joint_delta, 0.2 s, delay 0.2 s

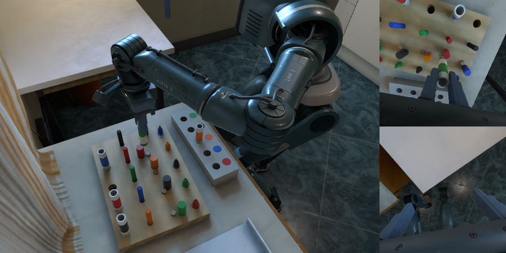R joints 109 51 -90 119 -72 97 -111, 372 -187 222, 0 0 -100, 0 -100 0, 110. L joints 95 62 -88 102 94 -96 62, 452 312 161, 0 0 -100, 36 -93 0, 19. Torso joints 245. Base. Camera 375 849 727, -6 -67 -74, -100 7 1

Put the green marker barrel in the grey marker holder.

R502499502499503502500500 L518485488676531517692497 T498 B500500500
